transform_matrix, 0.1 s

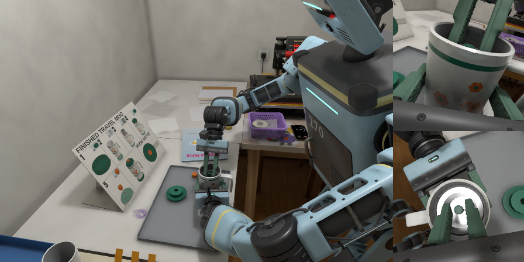R 426 -118 149, 17 52 -84, 95 -31 0, 20. L 426 -122 94, -4 -99 -15, -100 4 0, 83. Base. Camera 501 615 755, -4 -86 -51, -100 7 -4
right matrix: 0.261 0.950 0.170 0.426 0.798 -0.311 0.516 -0.118 0.543 0.002 -0.840 0.149; gripper: 0.020
left matrix: -0.008 -0.999 -0.038 0.426 -0.148 0.039 -0.988 -0.122 0.989 -0.002 -0.149 0.094; gripper: 0.083
base: 0.000 0.000 0.000

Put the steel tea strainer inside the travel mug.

right matrix: 0.261 0.950 0.170 0.428 0.798 -0.311 0.516 -0.120 0.543 0.001 -0.840 0.165; gripper: 0.026
left matrix: -0.009 -0.999 -0.037 0.426 -0.153 0.038 -0.988 -0.122 0.988 -0.003 -0.153 0.092; gripper: 0.073
